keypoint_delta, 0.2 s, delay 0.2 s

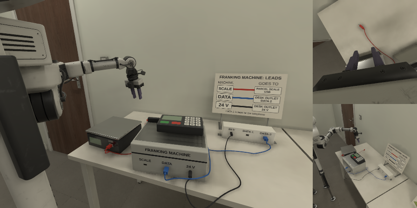R -129 232 921, 12 97 20, 85 0 -52, 38. Base. Camera 455, -1 30 96, 100 2 0

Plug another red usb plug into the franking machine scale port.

R500499499500500500500500500 B514503497
